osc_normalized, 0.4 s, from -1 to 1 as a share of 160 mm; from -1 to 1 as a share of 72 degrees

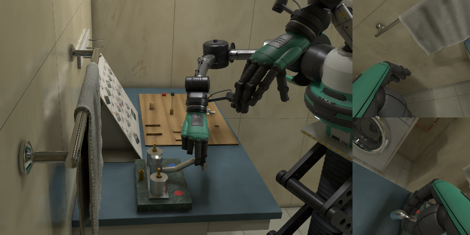R 513 -82 104, 0 0 -100, 46 89 0, 12, tips 16 29 124, 23 55 126, 7 55 126, -10 42 56, -22 41 51. L 561 207 402, 0 0 -100, -100 0 0, 96, tips 15 12 123, 21 -106 124, 4 -106 125, -13 -107 122, -28 -104 102. Base. Camera 1053 780 669, -43 -81 -39, -89 45 5

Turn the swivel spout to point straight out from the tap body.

[-0.009, -0.018, 0.000, 0.002, 0.000, 0.024, 1.00, 0.000, 0.000, 0.000, 0.000, 0.000, 0.000, 0.000, 0.000, 0.000, 0.000, 0.000, 0.000, 0.000, 0.000, 0.000, 0.000, 0.000, 0.000, 0.000, 0.000, 0.000, -1.00, 0.000, 0.000, 0.000, 0.000, 0.000, 0.000, 0.000, 0.000, 0.000, 0.000, 0.000, 0.000, 0.000, 0.000, 0.000, 0.000, 0.000, 0.000]
